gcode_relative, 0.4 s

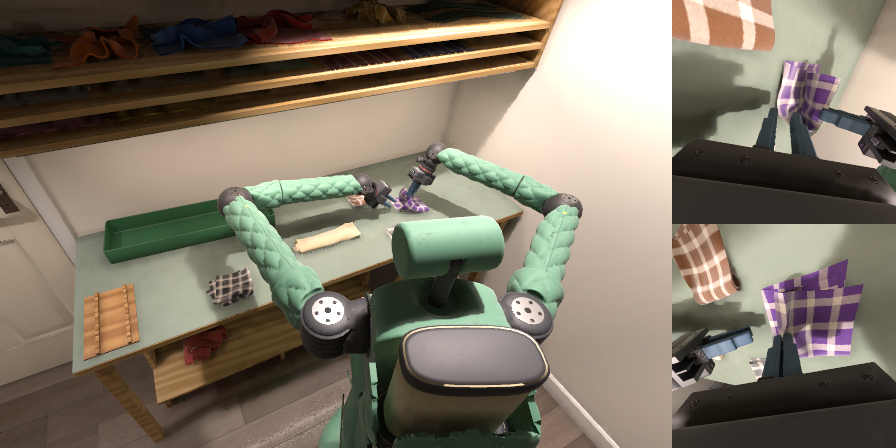R 838 -135 72, -14 39 -91, 31 -86 -41, 2. L 808 -50 47, 26 -71 -65, 22 -61 76, 19. Base. Camera -416 268 1045, 73 -5 -68, -3 -100 4

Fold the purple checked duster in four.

T1 G91 G1 X-4.3 Y12.6 Z-9.4 A-12.2 B-4.3 C0.6 S0.0
T2 G91 G1 X-21.9 Y60.0 Z29.2 A6.9 B2.7 C0.1 S23.6
